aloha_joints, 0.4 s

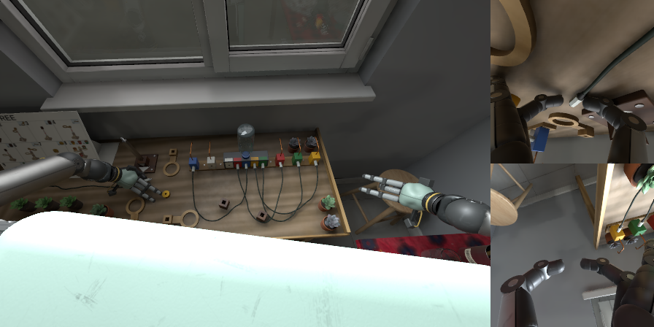R joints 68 100 -113 119 -7 -13 2, 429 -462 937, 62 12 -77, -3 99 13, 21, tips 0 -20 129, 23 102 129, 0 19 130, -23 103 129. L joints 14 72 -54 78 -34 11 -46, 409 486 764, 26 -33 -91, 68 73 -7, 26, tips 0 24 129, 23 -100 131, 0 -20 130, -23 -103 129. Torso joints 847. Base. Camera 116 7 1556, 48 6 -87, 12 -99 0
[0.240, 1.255, -0.943, 1.362, -0.602, 0.197, -0.810, 0.20, 0.000, 0.024, 0.129, 0.023, -0.100, 0.131, 0.000, -0.020, 0.130, -0.023, -0.103, 0.129, 1.191, 1.741, -1.972, 2.075, -0.124, -0.234, 0.033, 0.17, 0.000, -0.020, 0.129, 0.023, 0.102, 0.129, 0.000, 0.019, 0.130, -0.023, 0.103, 0.129, 0.847, 0.000, 0.000, 0.000]

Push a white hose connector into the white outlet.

[0.251, 1.239, -0.948, 1.343, -0.619, 0.207, -0.822, 0.12, 0.000, 0.019, 0.129, 0.023, -0.102, 0.129, 0.000, -0.014, 0.131, -0.023, -0.103, 0.129, 1.191, 1.741, -1.970, 2.076, -0.127, -0.234, 0.034, 0.17, 0.000, -0.020, 0.129, 0.023, 0.102, 0.129, 0.000, 0.019, 0.130, -0.023, 0.103, 0.129, 0.847, 0.000, 0.000, 0.000]
